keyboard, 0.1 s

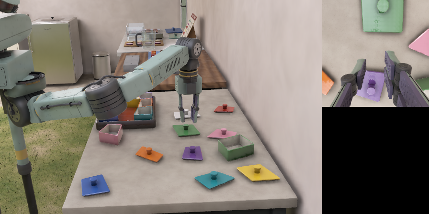R 80 487 1201, -1 100 0, 98 1 17, 28. Base. Camera 1409, -1 35 94, 100 4 0

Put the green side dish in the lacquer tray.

> d17 f1 s18 q1
